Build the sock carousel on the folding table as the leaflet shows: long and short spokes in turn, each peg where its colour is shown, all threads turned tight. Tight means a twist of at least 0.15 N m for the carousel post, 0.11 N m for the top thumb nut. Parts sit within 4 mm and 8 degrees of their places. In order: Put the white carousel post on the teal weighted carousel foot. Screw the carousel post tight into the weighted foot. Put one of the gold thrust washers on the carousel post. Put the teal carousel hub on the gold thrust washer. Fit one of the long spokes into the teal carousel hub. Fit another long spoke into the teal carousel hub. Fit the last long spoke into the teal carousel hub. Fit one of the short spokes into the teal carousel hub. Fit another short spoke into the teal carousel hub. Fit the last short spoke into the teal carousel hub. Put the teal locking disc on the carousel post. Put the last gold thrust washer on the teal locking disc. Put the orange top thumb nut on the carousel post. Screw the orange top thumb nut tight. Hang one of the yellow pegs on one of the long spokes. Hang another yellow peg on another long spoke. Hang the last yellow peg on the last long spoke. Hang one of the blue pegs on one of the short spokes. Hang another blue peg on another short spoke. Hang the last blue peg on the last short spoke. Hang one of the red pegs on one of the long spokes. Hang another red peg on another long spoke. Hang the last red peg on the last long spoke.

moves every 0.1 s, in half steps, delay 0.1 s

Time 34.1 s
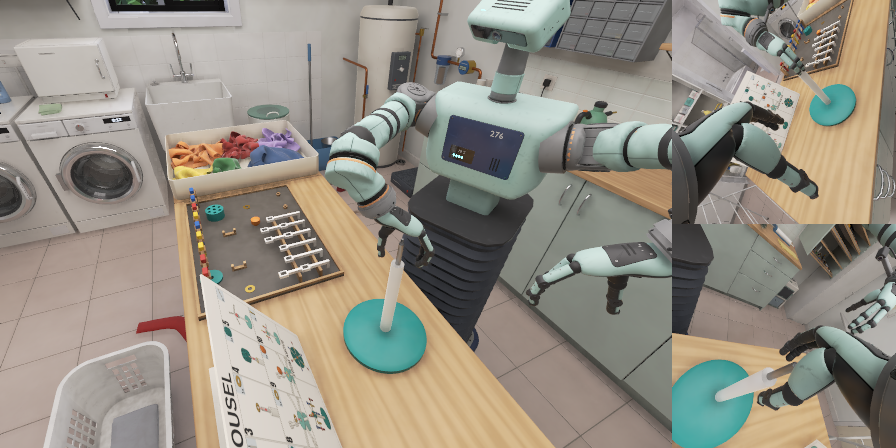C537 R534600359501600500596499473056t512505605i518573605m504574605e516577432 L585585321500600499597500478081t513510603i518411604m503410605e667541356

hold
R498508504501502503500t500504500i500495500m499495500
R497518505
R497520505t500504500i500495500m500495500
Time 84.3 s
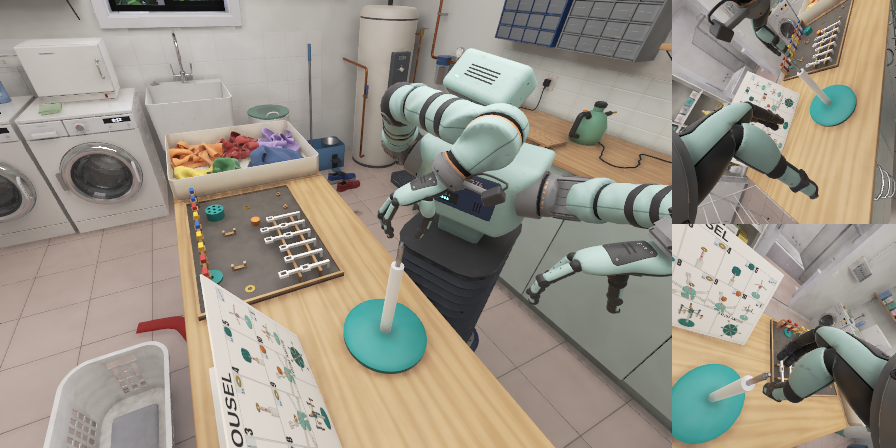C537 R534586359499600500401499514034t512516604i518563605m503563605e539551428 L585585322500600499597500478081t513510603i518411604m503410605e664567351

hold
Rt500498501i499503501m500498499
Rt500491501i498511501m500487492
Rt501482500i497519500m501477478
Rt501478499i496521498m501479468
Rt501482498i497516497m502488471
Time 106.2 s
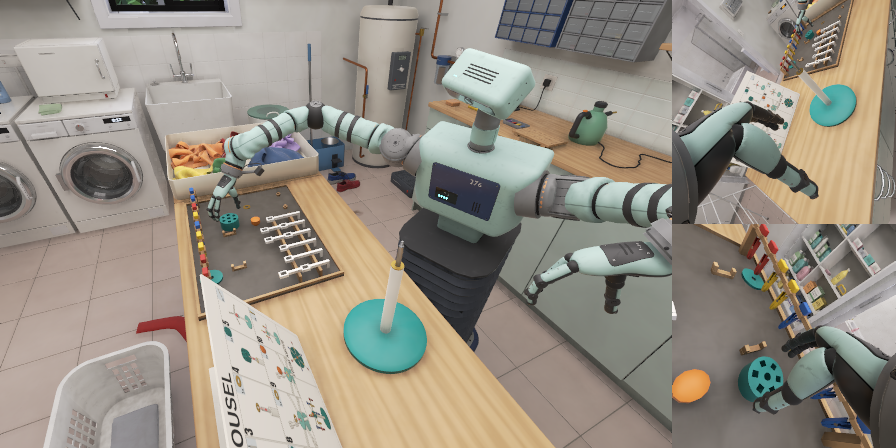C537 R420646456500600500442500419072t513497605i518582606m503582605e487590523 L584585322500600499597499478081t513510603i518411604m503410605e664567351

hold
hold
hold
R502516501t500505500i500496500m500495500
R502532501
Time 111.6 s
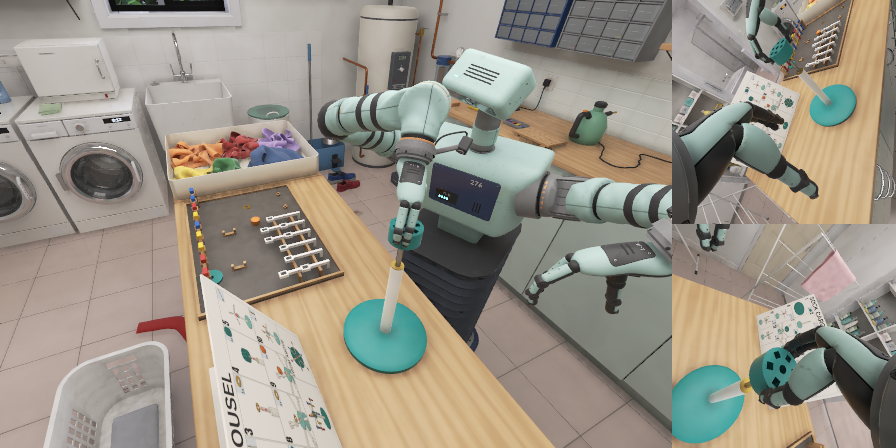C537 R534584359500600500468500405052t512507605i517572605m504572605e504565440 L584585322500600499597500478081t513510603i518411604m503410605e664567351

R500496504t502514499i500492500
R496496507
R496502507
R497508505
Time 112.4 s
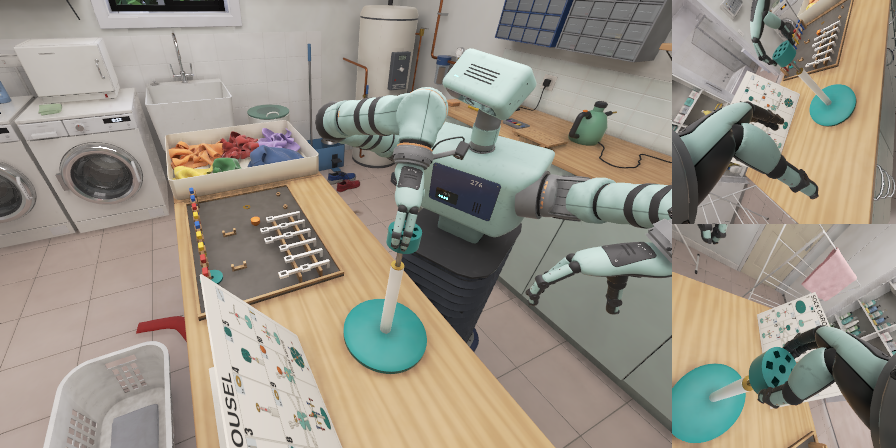C537 R534587359500600500468500405052t513507605i518572605m504571605e502567441 L585585321500600499597500478081t513510603i518411604m503410605e664567351

R498522504
R499526502
R501530503
R500532504
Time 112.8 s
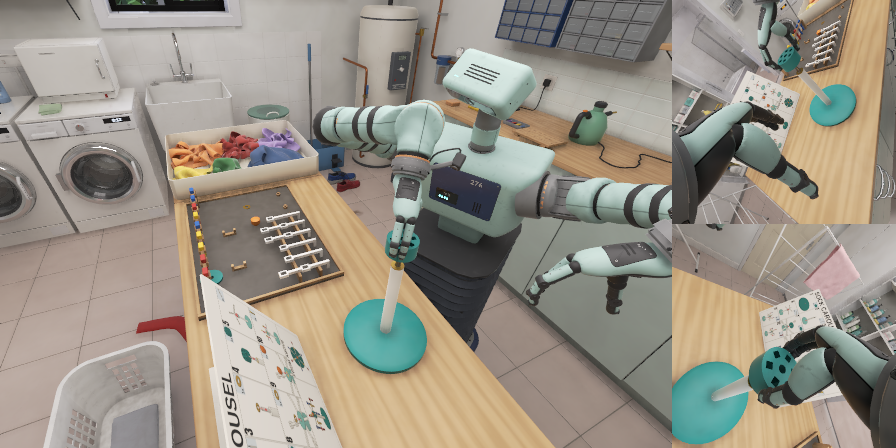C537 R534592359500600500468500405052t513507605i518572605m504571605e501569441 L585585321500600499597500478081t513510603i518411604m503410605e664567351

R500526504
R501520503
R501512503
R500506504
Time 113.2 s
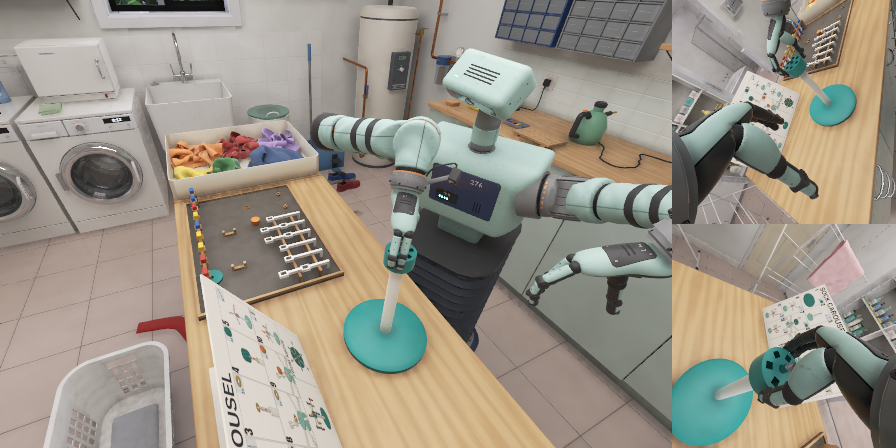C537 R534599359500600500468500405052t513507605i518572605m504571605e499573441 L585585321500600499597500478081t513510603i518411604m503410605e664567351

hold
hold
Rt500511499i500494500m500496500
Rt500504500i500498500m500499500
Rt500499500i500501500m500501500
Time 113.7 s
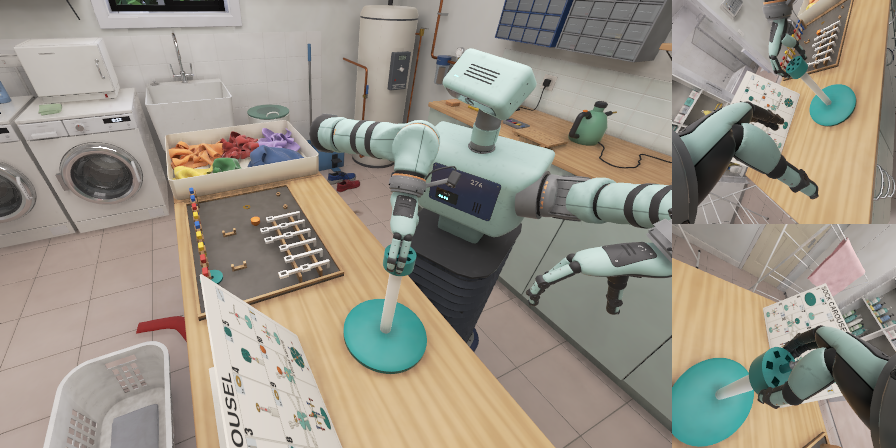C537 R534600359500600500468500405056t513505605i518574605m503573605e499573441 L585585321500600499597500478081t513510603i518411604m503410605e664567351

Rt500499500i500501500m500501500
Rt500498500i500502500m500502500
Rt500498500i500502500m500502500
Rt500494500i500506500m500506500
Rt500494500i500506500m500507500
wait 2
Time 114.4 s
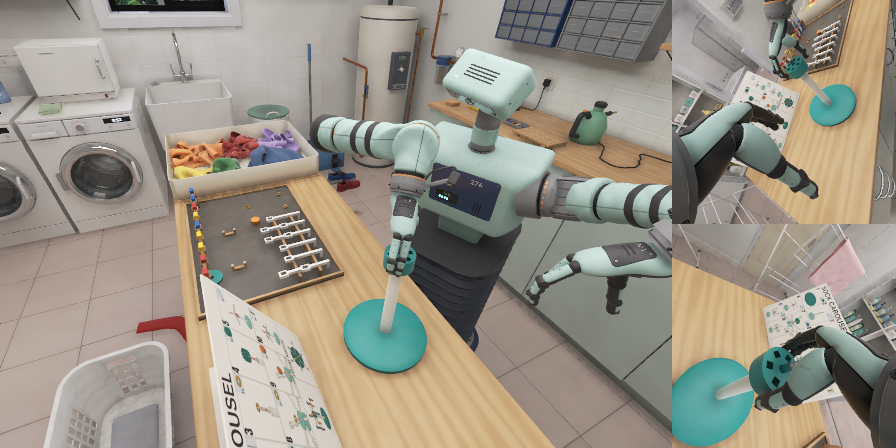C537 R534600359500600500468500405069t513498605i518580605m503580605e499573441 L585585321500600499597500478081t513510603i518411604m503410605e664567351

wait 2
R501492503
R501466503
R500438504
R500430504
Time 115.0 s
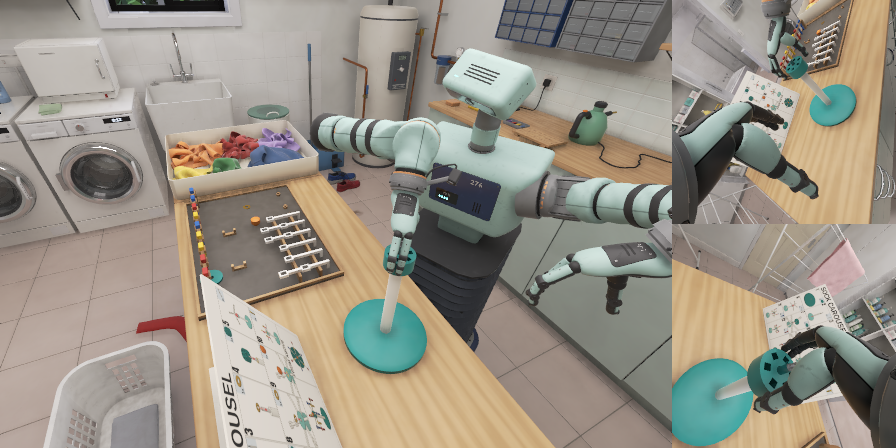C537 R534597359500600500468500405070t513498605i518580605m503581605e500572441 L585585321500600499597500478081t513510603i518411604m503410605e664567351

R501436503
R501462503
R498486504
hold
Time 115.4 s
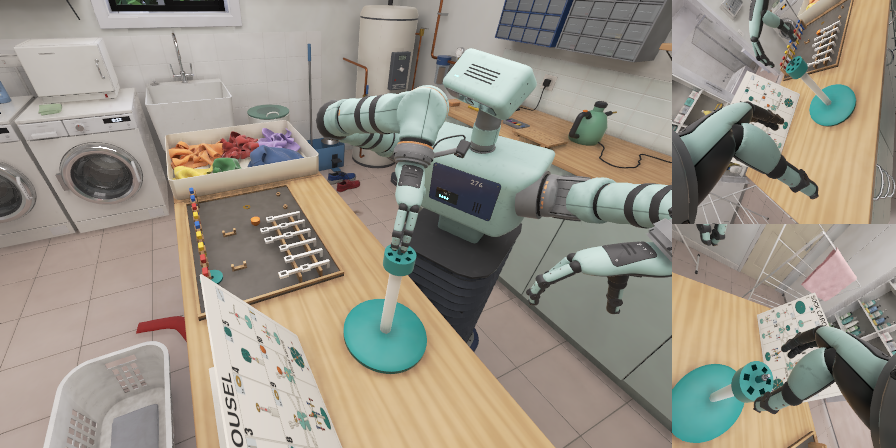C537 R534585359500600500468500405070t513498605i518580605m503581605e503566441 L585585321500600499597500478081t513510603i518411604m503410605e664567351

hold
hold
hold
R499498506
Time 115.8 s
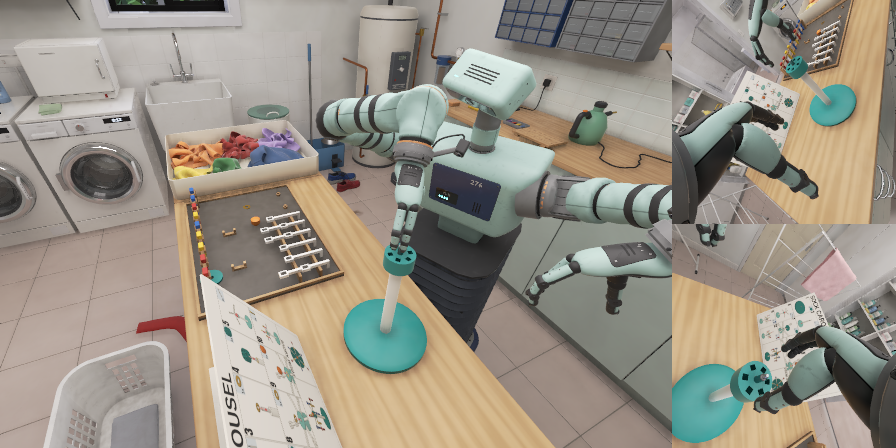C537 R534585359500600500468500405070t513498605i518580605m503581605e503565441 L585585321500600499597500478081t513510603i518411604m503410605e664567351

R498498508
hold
hold
hold
R479498523500490500500t500504500i500496500m500496500
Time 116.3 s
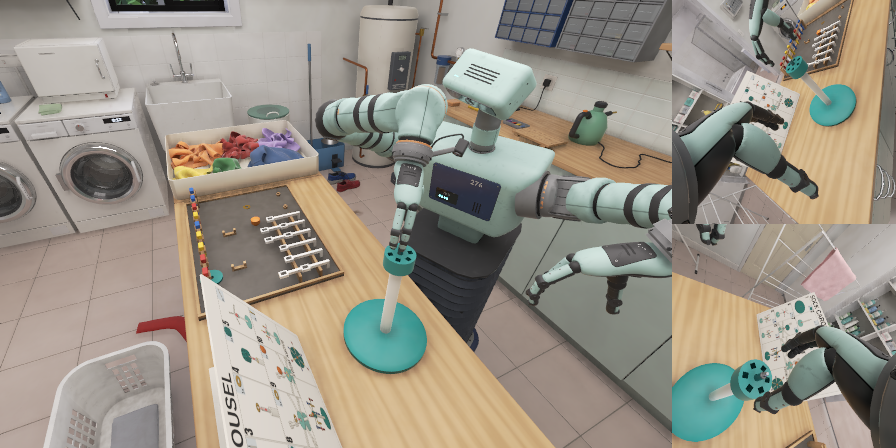C537 R533585359500600500468500405070t513498605i518580605m503581605e503565442 L585585321500600499597500478081t513510603i518411604m503410605e664567351

R454502546500478500500t500510500i500490500m500490500e450536542
R430510568500468500500t500511500i500489500m500488500e435552559
R418522579500462500500t500511500i500489500m500488500
R418540579501462498500t500501500i499500500m500499500
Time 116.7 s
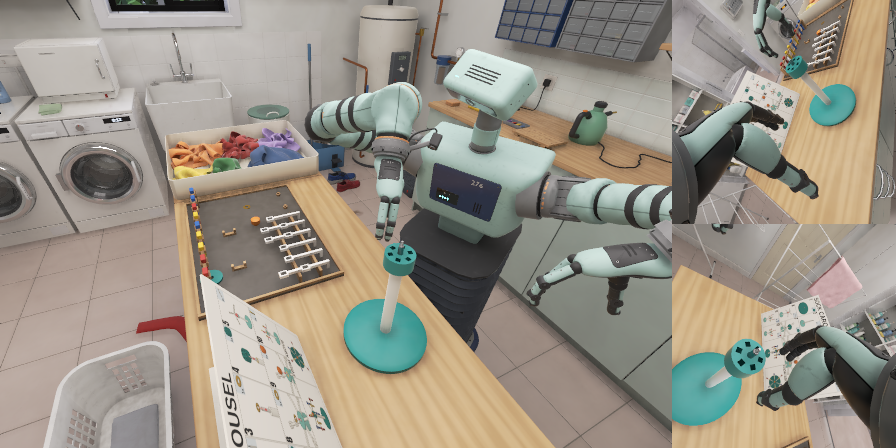C537 R524587368500600500482500402053t513506605i518572606m503572605e493572450 L585585321500600499597500478081t513510603i518411604m503410605e664567351

R425558574503464499500t500505500i500497500m500498500
R433574567502468501500t500503500i500496500m500496500
R438586561502472501500m500495500
R440592557503474499500t500501500i500499500m500499500
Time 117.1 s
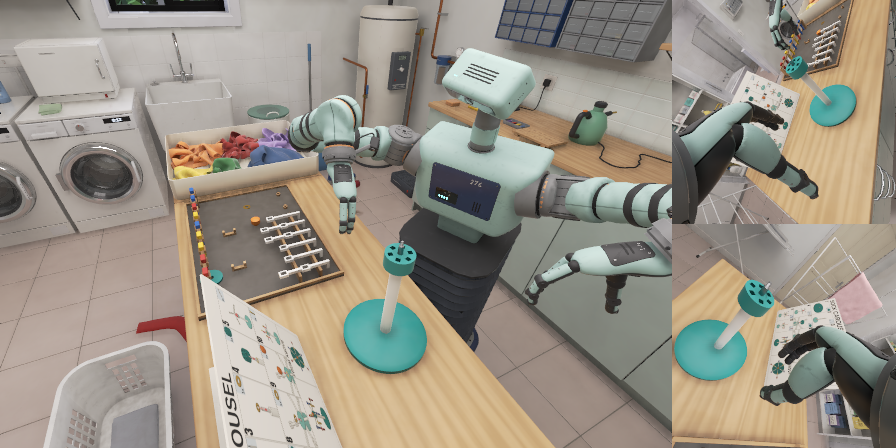C537 R505602385500600499512499401041t513512605i518566606m503566605e479592473 L585585322500600499597500478081t513510603i518411604m503410605e664567351

R442592558503474499500t500507499i500496499m500498499
R443592556500476500500t500501500i500499500m500499500e495572563
R446594554500476500500t500503500i500497500m500498500e502570555
R453598548502478501500t500499500i500501500m500500501
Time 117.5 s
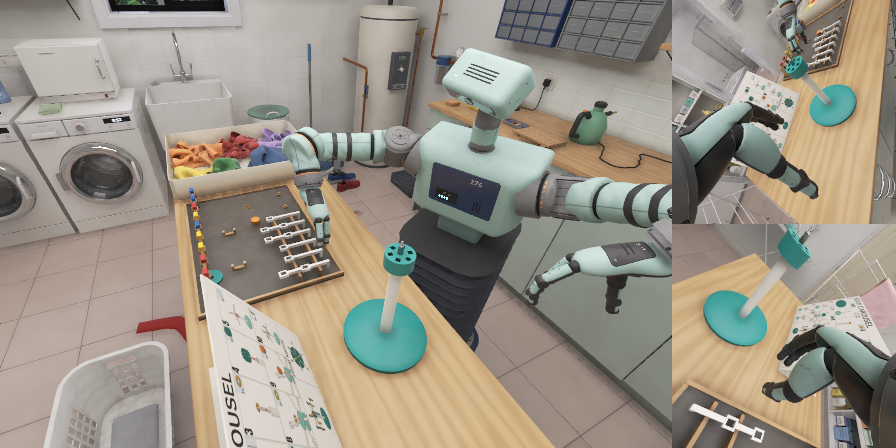C537 R492623396500600499530499405035t513516604i518563605m504563605e478607488 L584585322500600499597500478081t513510603i518411604m503410605e664567351

R462596539502482501500
R477580524502490501500
R490558511502496501500
R497530505
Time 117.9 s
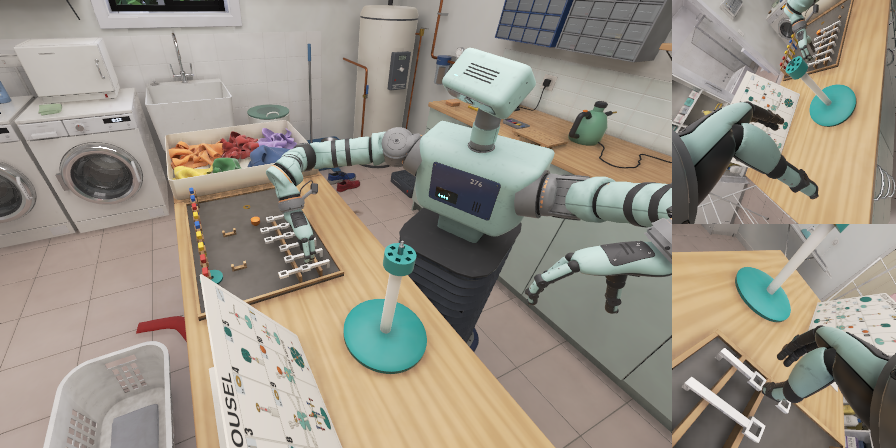C537 R485641403500600500541499409035t513515604i518563605m503564606e479615494 L584585322500600499597500478081t513510603i518411604m503410605e664567351

Rm500500499
R502498501500500500500
hold
R502500501t500503500i500498500m500497500
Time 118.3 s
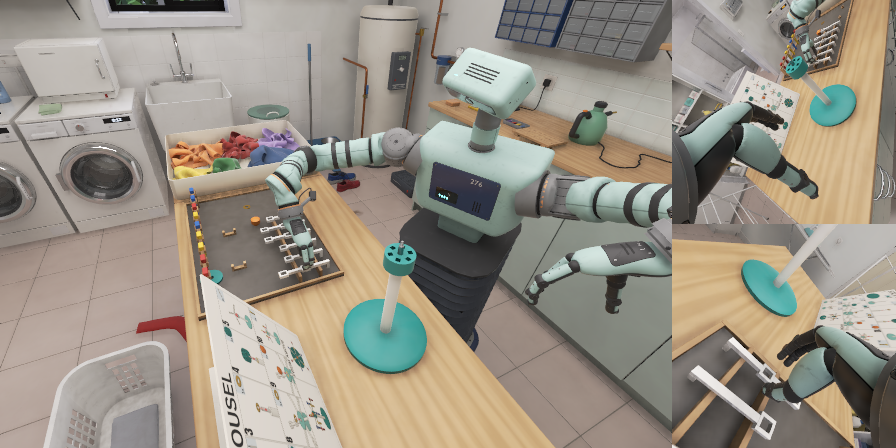C537 R484645403500600500541500409036t513515604i518564605m504564605e480618494 L584585322500600499597500478081t513510603i518411604m503410605e664567351

R504512500t500505500i500495500m500496500
R505526498m500496500
R505526498t500504500i500496500m500496500
R503518499t500504500i500496500m500496500
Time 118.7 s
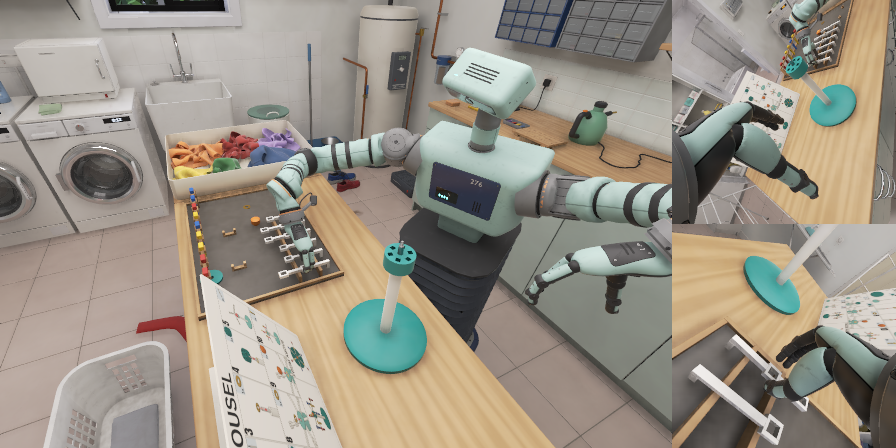C537 R485649403500600500541500409027t513519604i518559605m504560605e480619494 L584585322500600499597500478081t513510603i518411604m503410605e664567351

R502510501i500496500m500496500
R502504501t500504500i500496500m500496500
Rt500504500i500496500m500496500
Rt499504500i500495500m500496500
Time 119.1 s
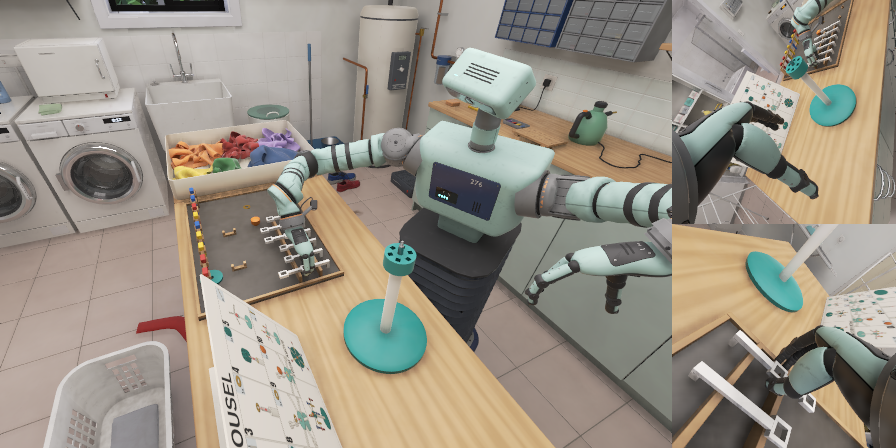C537 R485652403500600500541500409019t513523604i518555605m504555605e480621494 L584585322500600499597500478081t513510603i518411604m503410605e664567351

Rt499504500i500495500m500496500
Rt500503499i500498499m500499500
Rt501511497i500495498m500498499
Rt502518494i499491497m500496498
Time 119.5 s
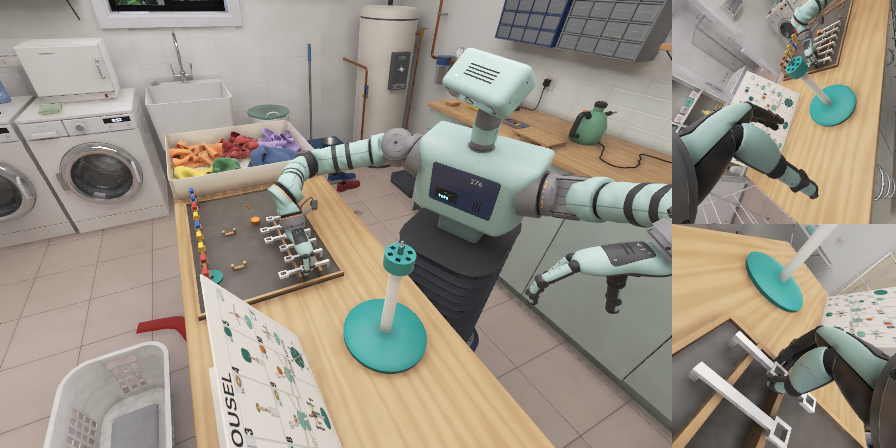C537 R485652403500600500541500409015t513524605i518552605m504553605e480621494 L584585322500600499597500478081t513510603i518411604m503410605e664567351

Rt502519493i499489496m500495497
Ri499487495m500493497
hold
hold
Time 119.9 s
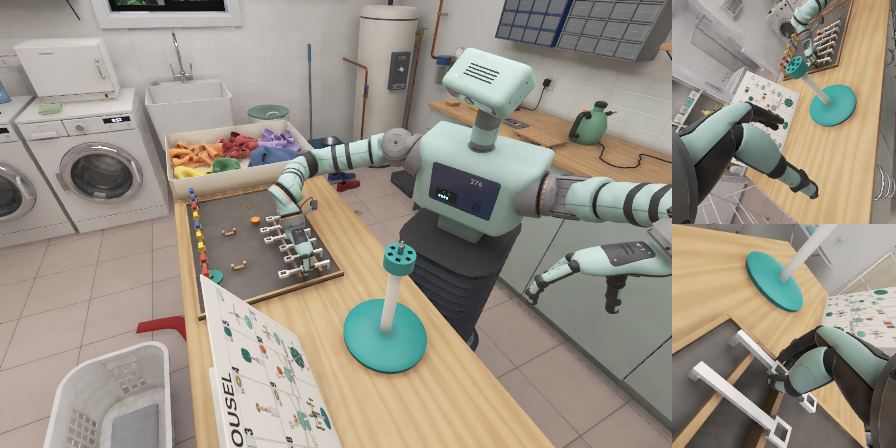C537 R485652403500600500541500409013t513527604i517552605m503552605e480621494 L584585322500600499597500478081t513510603i518411604m503410605e664567351

Rt502518494i500488496
R502496501
hold
hold
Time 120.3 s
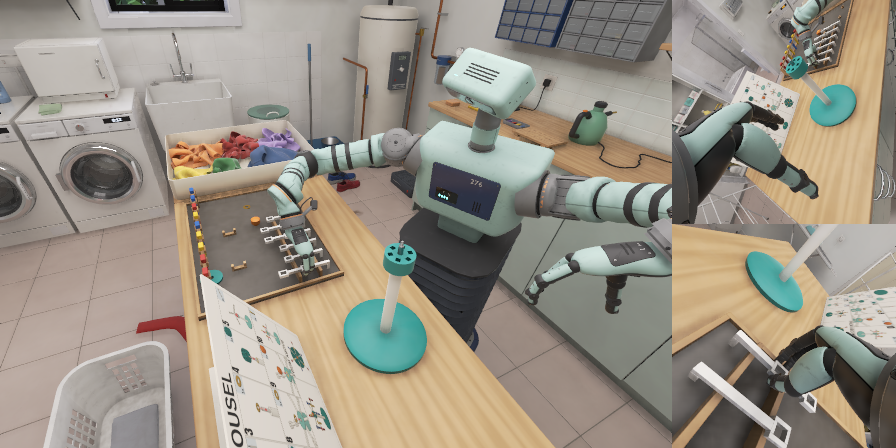C537 R485652403500600500541500409013t513526604i518552605m503552605e480621494 L584585322500600499597500478081t513510603i518411604m503410605e664567351

R502480501
R502456501
R502428501
R504404500498502499500
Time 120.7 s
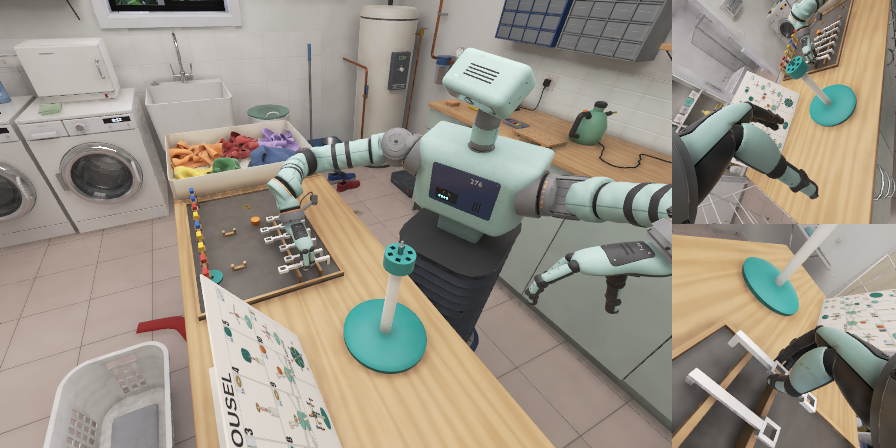C537 R485643402500600500541500409013t513526604i518552605m503552605e479616493 L584585322500600499597500478081t513510603i518411604m503410605e664567351

R513390491496512500500
R524386483495524502500
R538390470491538504500
R549398460487548504500e497446461
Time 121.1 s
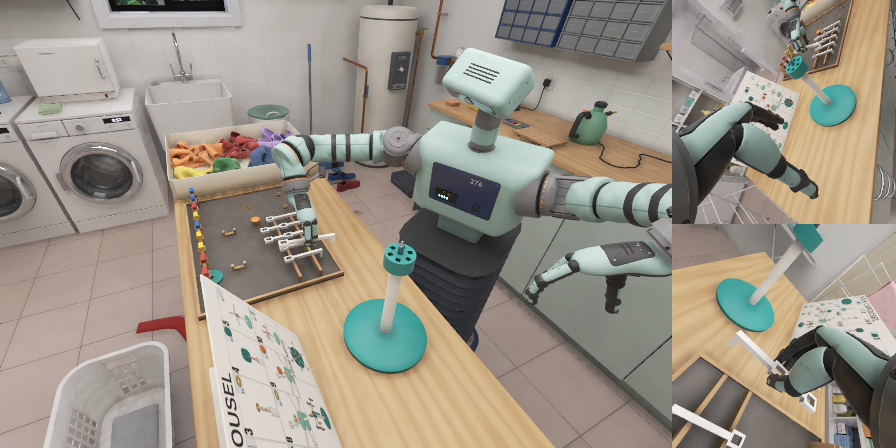C537 R489622399499600497529498404013t513526604i518552605m503552605e478606491 L584585322500600499597500478081t513510603i518411604m503410605e664567351

R556402454484552505500e500446451
R557406453484556505500
R558406451482558504500
R560406452482558504500
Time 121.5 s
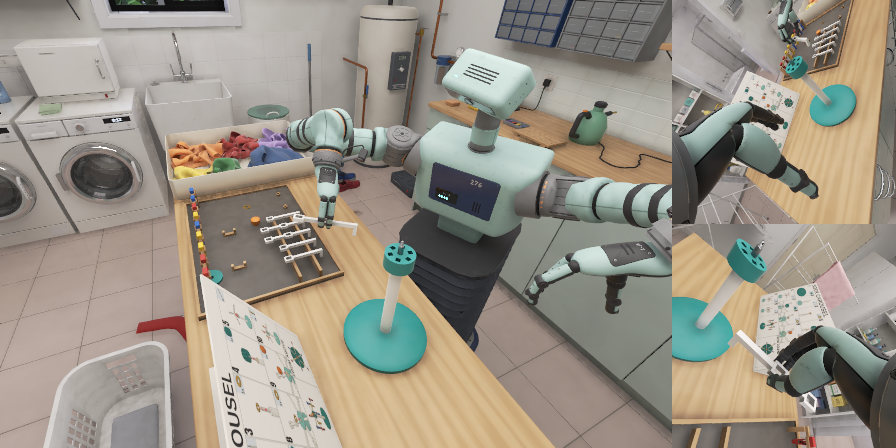C537 R501601389491599488488487402013t513526604i518552605m503552605e478592481 L584585322500600499597499478081t513510603i518411604m503410605e664567351

R565416455482562504500
R570432459481566506500
R568458467481566506500
R563486478483562507500
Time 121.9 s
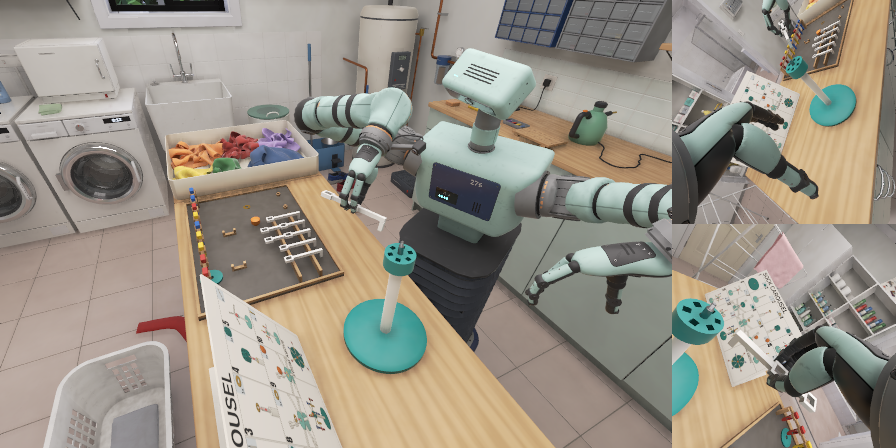C537 R517584378478596481441472425013t513526604i518552605m503552605e492565459 L585585321500600499597500478081t513510603i518411604m503410605e664567351

R544514488487544504500
R524530496492524503500
R508522502497512501500
R500506504498504499500
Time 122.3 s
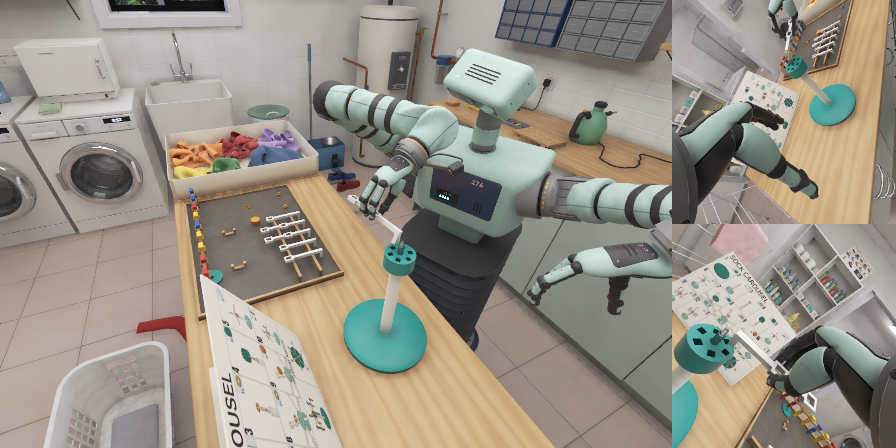C537 R523589376471594481426466442013t513526604i518552605m503552605e501557452 L585585321500600499597500478081t513510603i518411604m503410605e664567351

hold
hold
R502502505500498500500
R501506507500496500500
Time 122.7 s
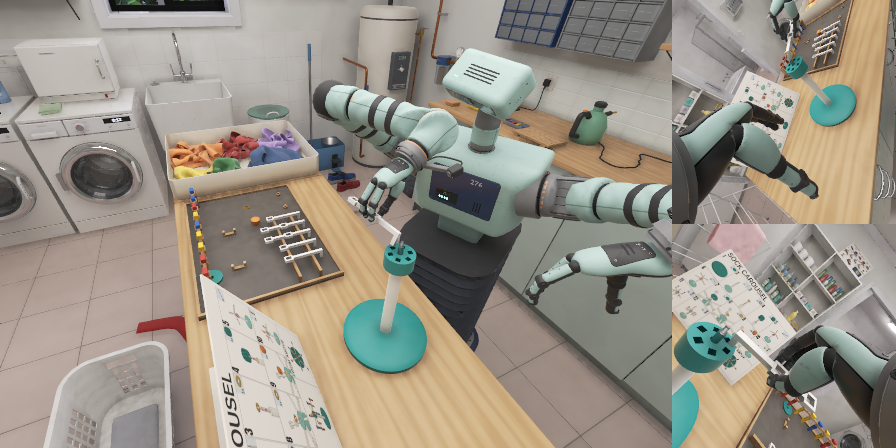C537 R523589376472594481426466442013t513526604i518552605m503552605e500557452 L585585321500600499597500478081t513510603i518411604m503410605e664567351

R499506506
R500504504
R500504504
R502504505
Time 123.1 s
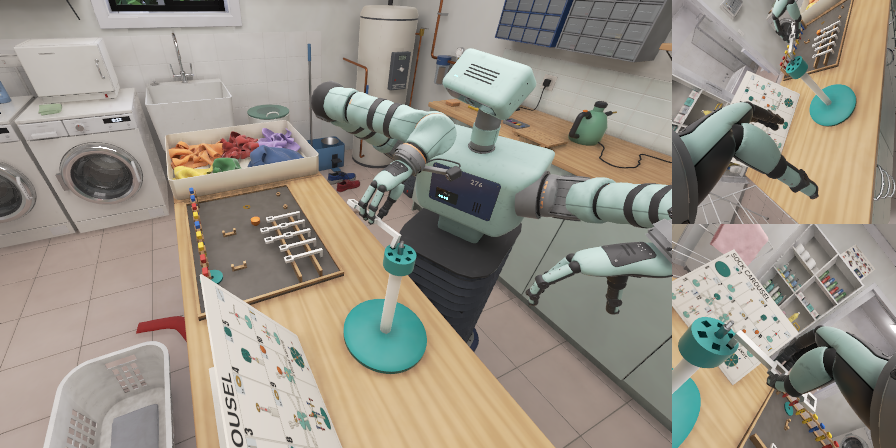C537 R523591376472594480427466441013t513526604i518552605m503552605e499558452 L585585321500600499597500478081t513510603i518411604m503410605e664567351

R508502506501508498500
R510500507503514495500e515490488
R506496505508516484500e513494488
R501498503515514474500
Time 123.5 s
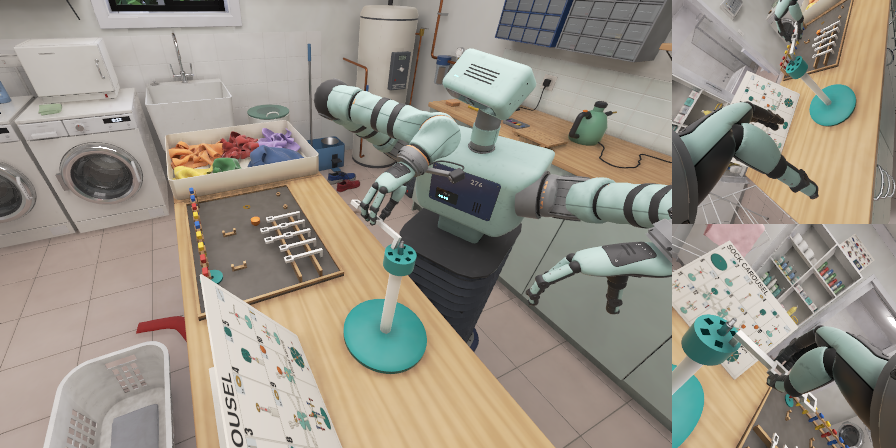C537 R524592377476596486420472447013t513526604i518552605m503552605e502556451 L585585321500600499597500478081t513510603i518411604m503410605e664567351

R494500499518508473500
R492500498515502474500
R496500500508500484500
hold
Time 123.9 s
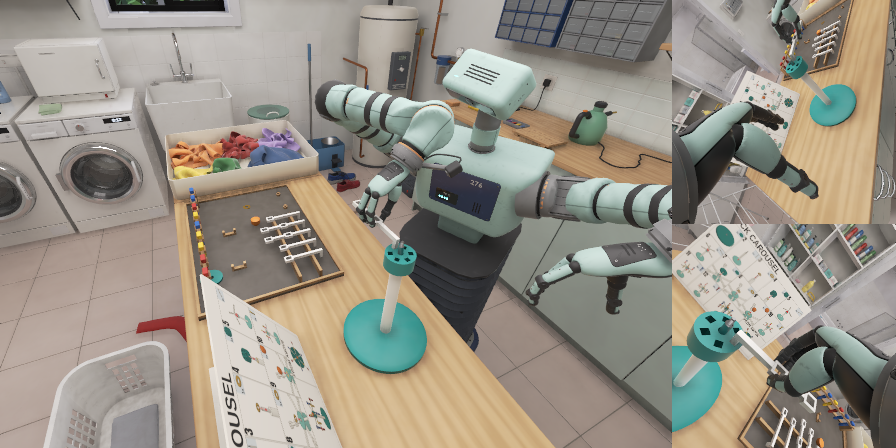C537 R524593377493600498415493448013t513526604i518552605m503552605e502557450 L584585321500600499597500478081t513510603i518411604m503410605e664567351

hold
hold
hold
hold
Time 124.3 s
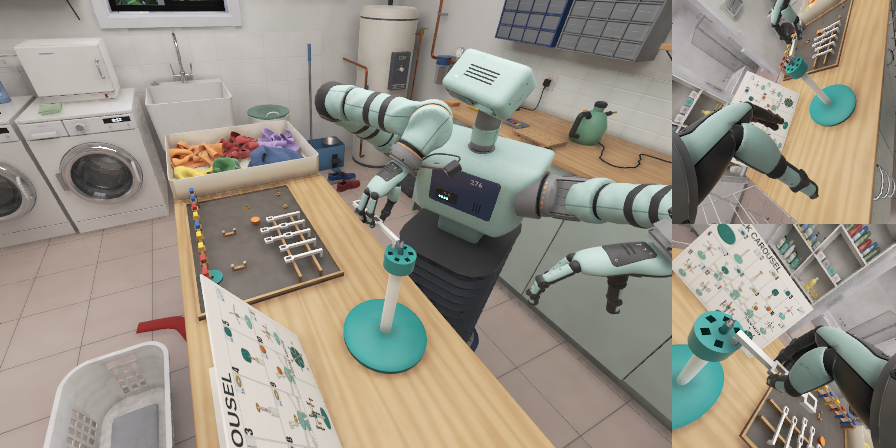C537 R524593377493600497415492448013t513526604i518552605m503552605e502557450 L585585321500600499597500478081t513510603i518411604m503410605e664567351

R498498504
R497498505
hold
hold
R499500502504500493500
